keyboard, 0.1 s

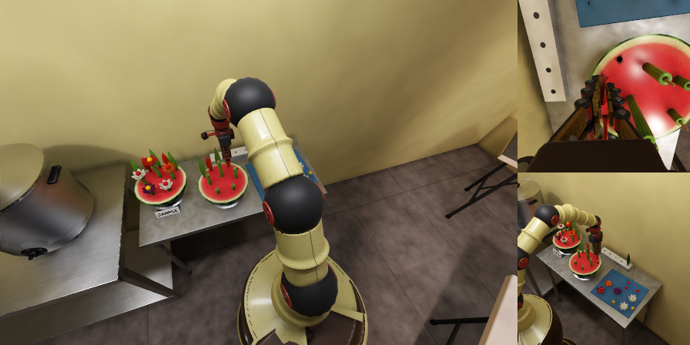R -155 810 695, 0 100 1, 30 1 -95, 7. Camera 982, 0 80 59, 100 0 0

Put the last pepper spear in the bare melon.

> z15
